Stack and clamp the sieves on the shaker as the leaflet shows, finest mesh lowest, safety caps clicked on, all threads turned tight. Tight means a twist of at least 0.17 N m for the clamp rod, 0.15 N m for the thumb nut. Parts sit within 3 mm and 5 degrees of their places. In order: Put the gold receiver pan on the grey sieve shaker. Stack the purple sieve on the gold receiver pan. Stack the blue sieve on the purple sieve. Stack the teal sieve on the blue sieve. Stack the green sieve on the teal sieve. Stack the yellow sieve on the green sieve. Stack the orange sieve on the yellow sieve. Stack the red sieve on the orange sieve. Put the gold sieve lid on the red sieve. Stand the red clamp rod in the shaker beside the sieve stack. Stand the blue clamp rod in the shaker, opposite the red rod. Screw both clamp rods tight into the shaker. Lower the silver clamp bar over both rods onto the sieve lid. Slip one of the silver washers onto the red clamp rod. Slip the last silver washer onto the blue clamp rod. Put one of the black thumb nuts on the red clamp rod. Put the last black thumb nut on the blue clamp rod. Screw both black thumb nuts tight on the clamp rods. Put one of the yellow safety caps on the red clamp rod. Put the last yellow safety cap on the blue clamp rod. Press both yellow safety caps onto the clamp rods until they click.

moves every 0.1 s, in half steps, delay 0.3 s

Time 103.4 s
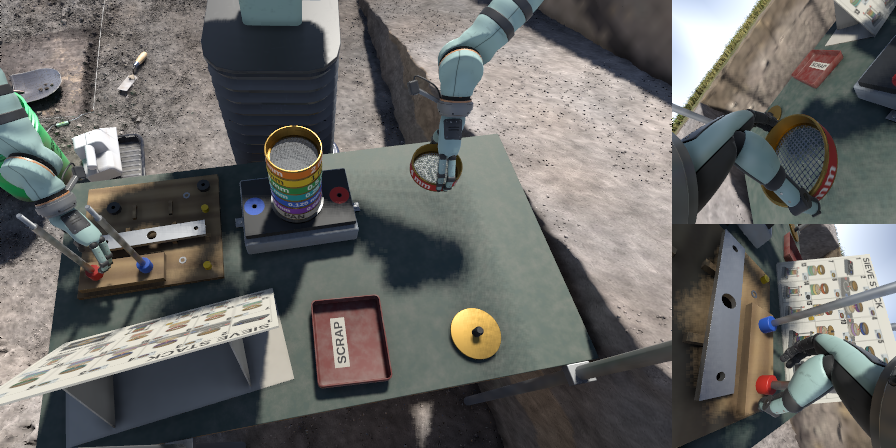C562 R387697330480593471583500444056t513506604i517574605m504573605e360600400 L560674374500600500494500600081t512518599i518404600m503405602e601587441

L446460419499496498500
L439454428499496498500
L428448443498496501500
L419446463498496501500
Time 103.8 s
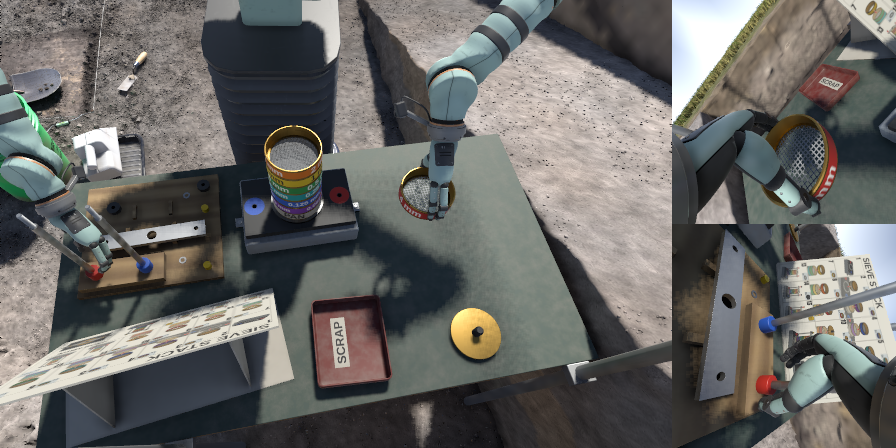C562 R387697331480593471583500444056t513506604i517574605m504573605e360600401 L551667354499600500492500600081t512518599i518404600m503405602e595588425

L414444486
L413442509498496501500t500487504
L416444531e458470468
L417448546500498500500e458462472
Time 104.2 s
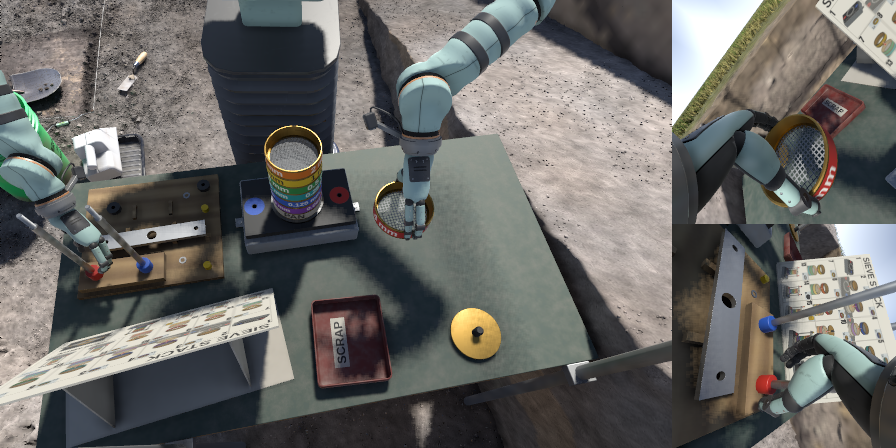C562 R387697330480593471583500444056t513506604i517574605m504573605e359600401 L536657340500600500489500599081t512518599i518404600m503405602e585586411

L421452555500498500500
L422456561500496500500
L423462563
L423464563502496499500
